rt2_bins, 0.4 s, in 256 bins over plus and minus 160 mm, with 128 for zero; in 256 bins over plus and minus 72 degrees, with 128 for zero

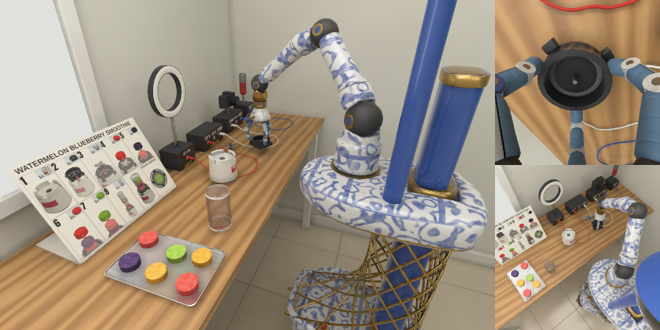R 499 -202 71, -1 -1 -100, 71 -70 0, 80, tips 0 -52 147, 41 22 146, -40 22 146. Base. Camera 2 920 585, 40 -79 -47, -90 -44 -3

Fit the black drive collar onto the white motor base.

0 137 178 177 128 127 124 137 128 128 128 128 128 128 128 128 128 128 128 128
